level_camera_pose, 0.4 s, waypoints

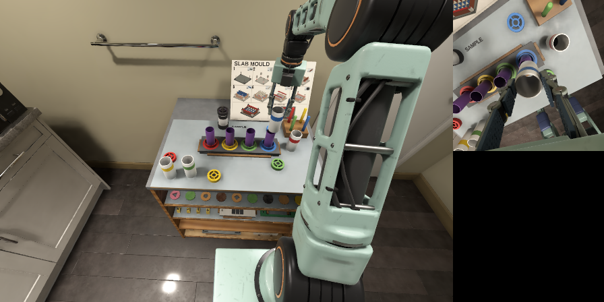R 200 444 569, 1 100 -1, 95 -1 -32, 46. Base. Camera 685, 0 77 64, 100 0 0
R550611392501600499595499468046 B500500500

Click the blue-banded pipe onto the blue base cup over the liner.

R549613393500600500595499468036
